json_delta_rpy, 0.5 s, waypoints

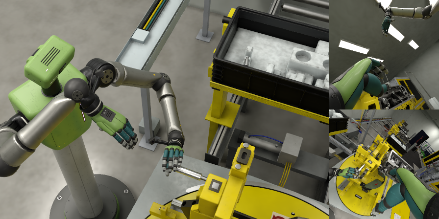R 462 -1 1465, 0 0 -100, 92 39 0, 96, tips 15 -12 123, 21 106 124, 4 106 125, -13 107 122, -28 104 102. L 536 143 1120, 63 -77 -8, -5 6 -100, 23, tips 16 -28 123, 26 -70 125, 4 -63 124, -13 -72 123, -29 -82 110. Camera 1139 -423 2678, -43 40 -81, 70 71 -2

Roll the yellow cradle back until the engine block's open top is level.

{"right": {"position": {"x": -0.2, "y": 0.1, "z": 0.1}}, "left": {"position": {"x": -85.0, "y": -16.8, "z": 63.6}, "rotation": {"roll": 0.1, "pitch": 0.0, "yaw": -16.8}, "grip": 0.63, "thumb": {"thumb_x": -1.0, "thumb_y": 19.3, "thumb_z": 0.9}, "index": {"index_x": -4.5, "index_y": -14.7, "index_z": 0.1}, "middle": {"middle_x": 0.0, "middle_y": -21.0, "middle_z": 1.2}, "ring": {"ring_x": 1.1, "ring_y": -13.3, "ring_z": -1.3}, "little": {"little_x": 1.0, "little_y": -11.1, "little_z": -2.1}}}
